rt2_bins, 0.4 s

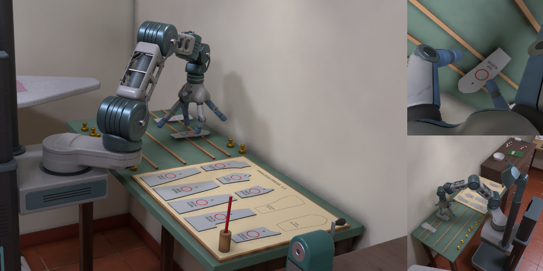R 563 141 48, 0 0 -100, 7 100 0, 64, tips 0 -42 157, 123 0 139, 0 42 157, -124 0 138. Base. Camera -473 -1566 770, 50 79 -35, 86 -51 7

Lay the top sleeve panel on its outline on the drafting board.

0 131 154 128 128 127 129 154 128 128 128 128 128 128 128 128 128 128 128 128 128 128 128
